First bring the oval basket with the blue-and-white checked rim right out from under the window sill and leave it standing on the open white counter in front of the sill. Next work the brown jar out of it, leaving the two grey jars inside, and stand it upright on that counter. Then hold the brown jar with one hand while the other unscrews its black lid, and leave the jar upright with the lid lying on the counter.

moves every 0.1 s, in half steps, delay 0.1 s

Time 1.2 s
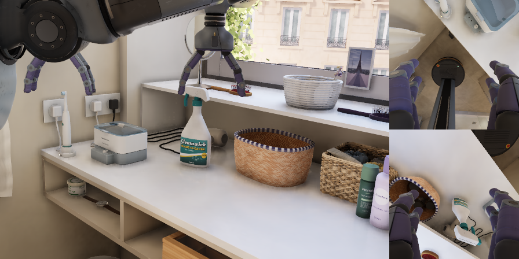C514 R512540552500600500400500499151t522413676i522587676m478587676r478413676e522471446 L402544554500600500600500501151t522588676i522412676m478412676r478588676e302501525

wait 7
R512500496502486494500t500507500i500493500m500493500r500507500
R527502492504470488500t500512500i500488500m500488500r500512500
R540508489506458485500t500511500i500489500m500489500r500511500
R554518487507450483500t500508499i500489499m500489499r500510499
R567538491507446480500t500506500i500489500m500489500r500511500
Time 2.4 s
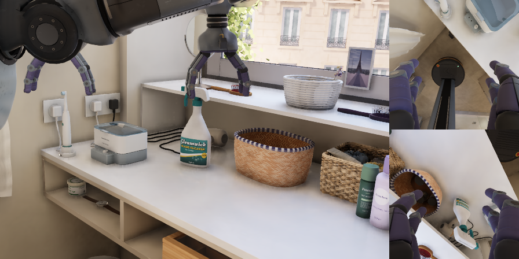C514 R518542551507600503403508479133t522423676i522576676m478576676r478424676e522471443 L402544554500600500600500501151t522588676i522412676m478412676r478588676e302501525

R575558494508448479500t500505500i500489500m500489500r500511500
R573574500507458483500t500506500i500488500m500488500r500512500
R566580507504472488500t500507500i500489500m500489500r500511500
R549570507502484494500t500508500i500489500m500489500r500511500
R533550506502492497500t500509500i500488500m500488500r500512500
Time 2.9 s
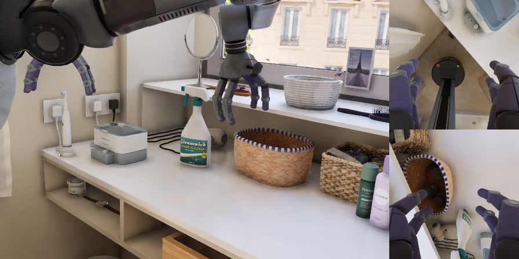C514 R536555550518597514421523443110t522432676i522561676m478561676r478438676e522472437 L402544554500600500600500501151t522588676i522412676m478412676r478588676e302501525

R515524503502496497500t500509500i500488500m500488500r500512500
Rt500509500i500488500m500488500r500512500
Rt500509500i500488500m500488500r500512500
Rt500509500i500488500m500488500r500512500
Rt500511500i500489500m500489500r500511500
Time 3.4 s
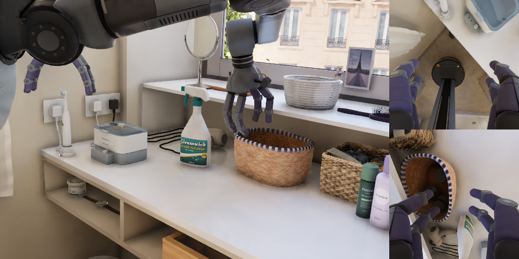C514 R542565551520597517426526438076t522447676i522543676m478543676r478457676e523474438 L402544554500600500600500501151t522588676i522412676m478412676r478588676e302501525

Rt500512500i500495500m500495500r500505500
R500500500t500512500i500496500m500496500r500504500
Ri500499500m500499500r500501500
Rt500505499i500489498m500489498r500511498
Rt500503500i500499500m500499500r500501500
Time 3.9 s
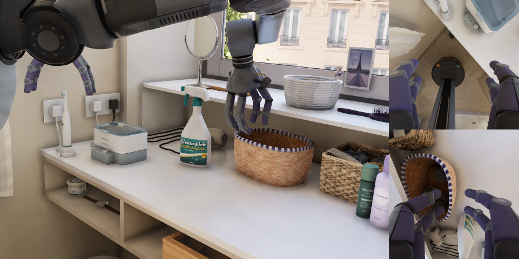C514 R542565551520597517426526439049t522464676i522533676m478533676r478467676e523474438 L402544554500600500600500501151t522588676i522412676m478412676r478588676e302501525

Rt500506499i500492498m500492498r500508498
R502510504501502498500t500513497i500486496m500486496r500514496
R507526507505504493500t500504500i500496500m500496500r500504500
R514546512506504492500t500502501i500501502m500501502
R519560518505502493500t500497501i500504502m500504502r500496502
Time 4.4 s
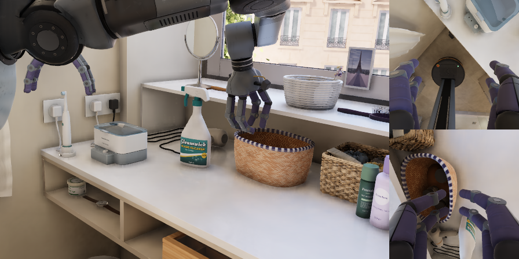C514 R543567552522596518425528440025t522475674i522519673m478519673r478480673e523475439 L402544554500600500600500501151t522588676i522412676m478412676r478588676e302501525

R521562519505500496500t500508498i500489497m500489497r500511497
R517552514t500502501i500501501m500501501r500499501
R511540508t500504500i500495499m500495499r500505499
R505532503t500498501i500507502m500507502r500493502
R503520502
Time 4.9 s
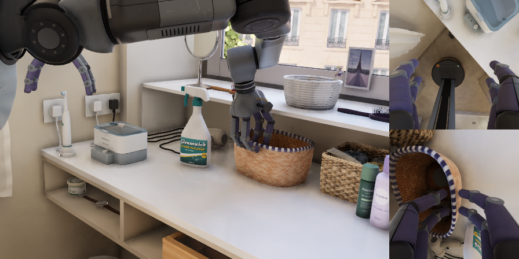C514 R548582556525595520426532442024t522476675i522520675m478520675r478480675e525484443 L402544554500600500600500501151t522588676i522412676m478412676r478588676e302501525

hold
hold
hold
hold
hold
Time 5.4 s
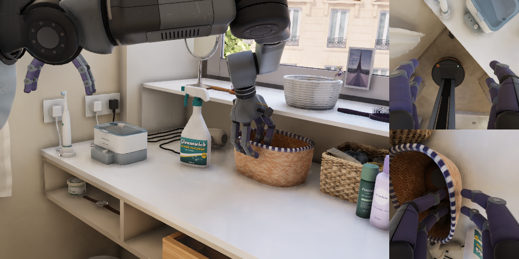C514 R548585557525595520426533442029t522476675i522524676m478524676r478476676e526486444 L402544554500600500600500501151t522588676i522412676m478412676r478588676e302501525

hold
hold
hold
hold
R498498499t500501500i500498500m500498500r500502500
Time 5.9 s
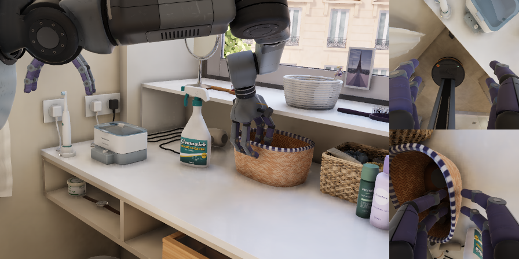C514 R548585557525595521426533442029t522476675i522524676m478524676r478476676e526486444 L402544554500600500600500501151t522588676i522412676m478412676r478588676e302501525

Rt500504500i500495500m500495500r500504500
R497500498
R497500498t500504500i500495500m500495500r500504500
Rt500504500i500495500m500495500r500504500
R500498497i500495500m500495500r500504500
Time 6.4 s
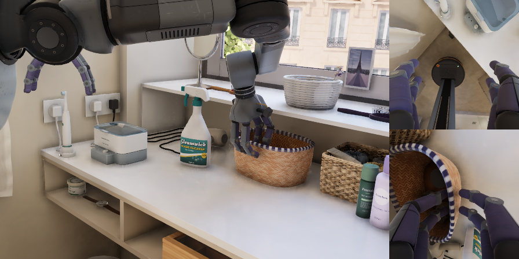C514 R548585556525594521426533442020t522480675i522519676m478519676r478480676e525485444 L402544554500600500600500501151t522588676i522412676m478412676r478588676e302501525

R498498496t500504500i500495500m500495500r500504500
R496498495t500504500i500495500m500495500r500504500
R486500485497502500500i500495500m500495500r500504500
R472500470496502502500t500499500i500495500m500495500r500504500
R457502453495500507500i500495500m500495500r500500499
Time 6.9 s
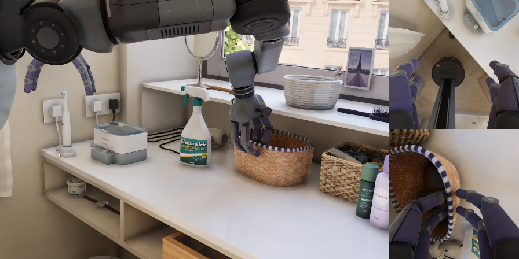C514 R547585556526594520426533442010t522484676i522513676m478513676r478484676e525483443 L402544554500600500600500501151t522588676i522412676m478412676r478588676e302501525

R448498439494500508500t500499500i500495500m500495500r500501499
R441498431494500508500t500507498i500492496m500492496r500512496
R438498429494498508500t500515495i500483491m500483491r500523491
R438500429493500510500t500520491i500478486m500478486r500530486
R440498428491500509500t500517492i500478487
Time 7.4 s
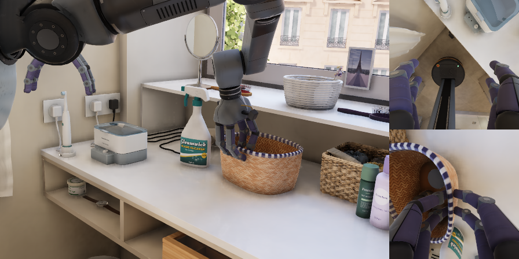C514 R532585539520597516424525440000t522486675i522505674m478505674r478485676e521468436 L402544554500600500600500501151t522588676i522412676m478412676r478588676e302501525

R444498426491500509500r500526487
R449498423493500510500m500479488
R461498416493500510500r500525488
R472498412491500509500m500478488
R483500410491500509500
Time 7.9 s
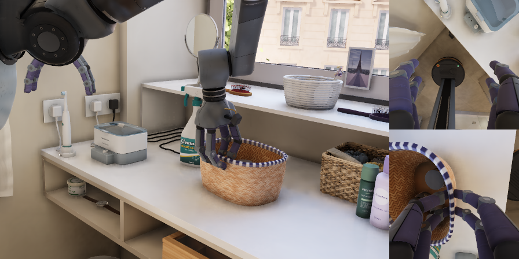C514 R518585517512599510422515439000t522487675i522505674m478506674r478487675e514456426 L402544554500600500600500501151t522588676i522412676m478412676r478588676e302501525

R496500409493500510500e467476442
R509500408493500510500e468482441
R520500409491500509500e469486446
R526502418493500507500
R527502431493502507500r500522489
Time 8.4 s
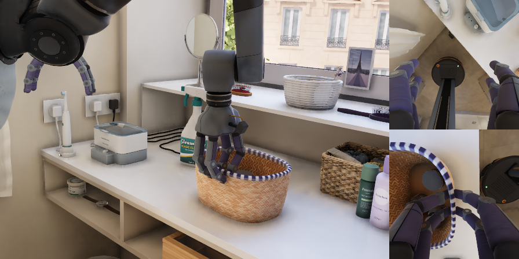C514 R517585492504600504422505438000t522487675i522505674m478506674r478488675e505449411 L402544554500600500600500501151t522588676i522412676m478412676r478588676e302501525

R524502449494502505500
R520502465
R511502481
hold
hold
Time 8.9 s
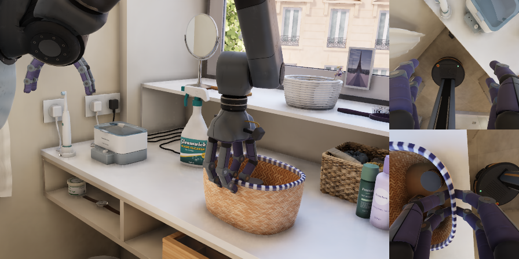C514 R522585480500600501422501438000t522487675i522505674m478507675r478489675e500447404 L402544554500600500600500501151t522588676i522412676m478412676r478588676e302501525

hold
R501502498499502502500
hold
hold
hold
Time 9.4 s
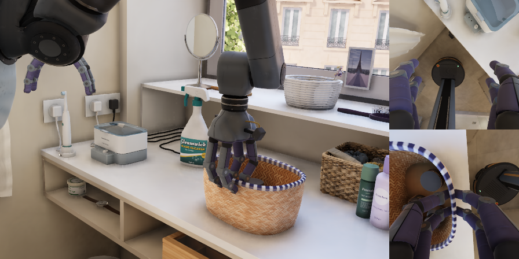C514 R522585480500600500422500438000t522487675i522505674m478507675r478489675e500448403 L402544554500600500600500501151t522588676i522412676m478412676r478588676e302501525

hold
Ri500479488m500476486r500521490
Rt500509496i500488494m500486493r500512495
R502504501t500501500i500499500m500498500r500501500
Rt500499500i500501500m500501500r500499500
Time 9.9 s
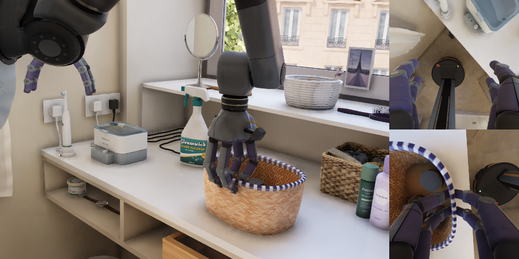C514 R522585480500600500422500438000t522487675i522505674m478507675r478489675e500448403 L402544554500600500600500501151t522588676i522412676m478412676r478588676e302501525

R500502500t500497500i500502500m500502500r500497500
R502496501t500497500i500503500m500503500r500497500
R502482501t500493500i500511500m500511500r500493500
R500464503t500484500i500521501m500520500r500484500
R499446502498502499500t500477501i500528502m500526501r500477501
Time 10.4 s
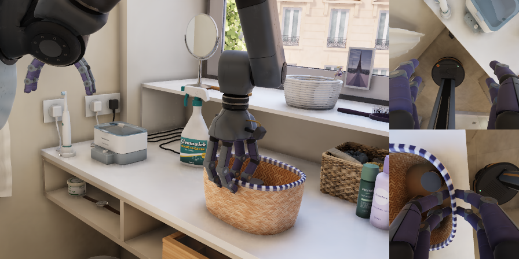C514 R522583479500600500421500438008t522482675i522509674m478512675r478484675e499447403 L402544554500600500600500501151t522588676i522412676m478412676r478588676e302501525

R507440505495512497500t500484501i500523502m500521501e478490482
R520448509489530495500i500514500e500506493
R534466511483544493500e525518513
R538486515480550493500e540514541
R540500516479552495500i500501500e541504563
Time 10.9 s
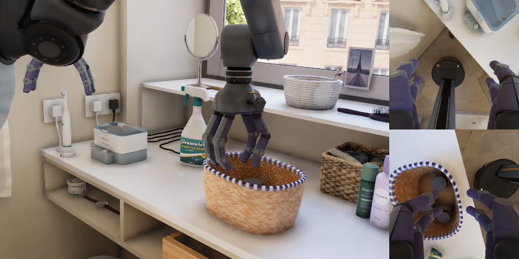C514 R525570480503600494412499452057t522461676i522537676m478538676r478462676e497447401 L401544554500600500600500501151t522588676i522412676m478412676r478588676e302501525

R539504518479552495500
R536504515479550495500
R534504511480546498500
R530504509484540498500
R524502507488530499500
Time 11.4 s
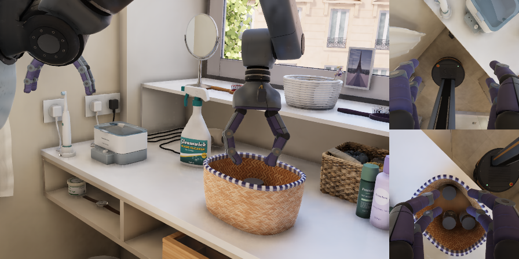C514 R537570484498596472400499504058t522461676i522539676m478538676r478462676e508449419 L402544554500600500600500501151t522588676i522412676m478412676r478588676e302501525

R517502504493518500500
hold
R500498500498502499500
R497498500
hold
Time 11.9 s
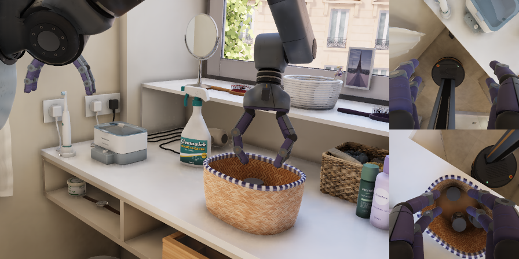C514 R540571485493594466402500520058t522461676i522539676m478538676r478462676e511451425 L402544554500600500600500501151t522588676i522412676m478412676r478588676e302501525

hold
hold
hold
hold
hold
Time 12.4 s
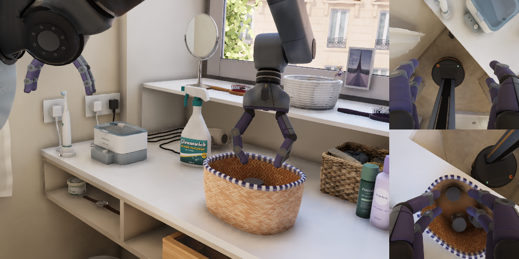C514 R540571485493594466402500520058t522461676i522539676m478538676r478462676e511451425 L402544554500600500600500501151t522588676i522412676m478412676r478588676e302501525

R502522501500496500500
R503548502500492500500
R503570502500492500500
R503578502501494498500
R502570501
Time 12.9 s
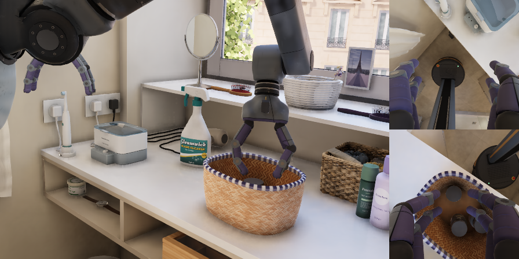C514 R541578486494594466401500516058t522461676i522539676m478538676r478462676e514455428 L402544554500600500600500501151t522588676i522412676m478412676r478588676e302501525

R499554502e517532510
R498538499
R498528499
R500516500
hold
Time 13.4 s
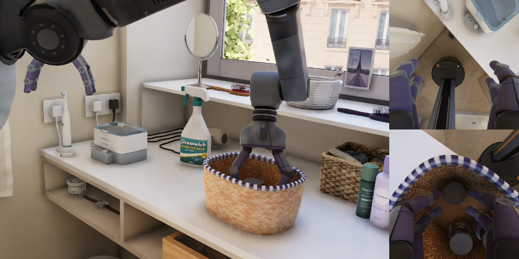C514 R541594486495594466401500514058t522461676i522539676m478538676r478462676e518463432 L402544554500600500600500501151t522588676i522412676m478412676r478588676e302501525

hold
hold
hold
hold
Rt500505500i500496500m500496500r500504500
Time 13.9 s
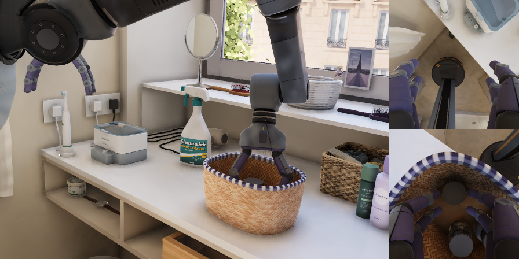C514 R541595486495594466401500514058t522461676i522539676m478538676r478462676e519463432 L402544554500600500600500501151t522588676i522412676m478412676r478588676e302501525

Rt500511500i500489500m500489500r500511500
Rt500507498i500492498m500491498r500509498
Rt500501500i500501500m500498500r500502500
Rt500504499i500496499m500497499r500503499
Rt500514497i500483496m500485496r500515496
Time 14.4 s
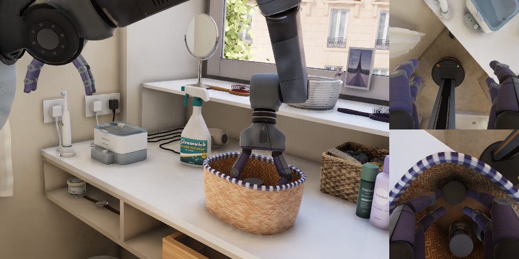C514 R541595486495594466401500514049t522466676i522535676m478530675r478470675e519463432 L402544554500600500600500501151t522588676i522412676m478412676r478588676e302501525

Rt500522493i500470491m500472491r500528491
Rt500525491i500464487m500470488r500530488
Rm500481492r500519492
Rt500523493i500467489m500493498r500507498
Rt500520494i500471491m500498500r500502500
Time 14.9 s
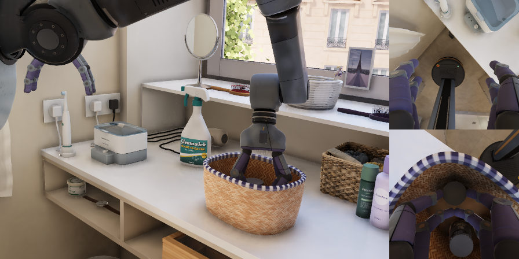C514 R541595486495594466401500514045t522469675i522534675m478507668r478493668e519463432 L402544554500600500600500501151t522588676i522412676m478412676r478588676e302501525

Rt500517495i500475493m500501501r500499501
Rt500515496i500478495m500503502r500497502
Rt500513497i500480496m500505503r500495503
Rt500512497i500482496m500506502r500494502
Rt501511497i500483496m500506502r500494502
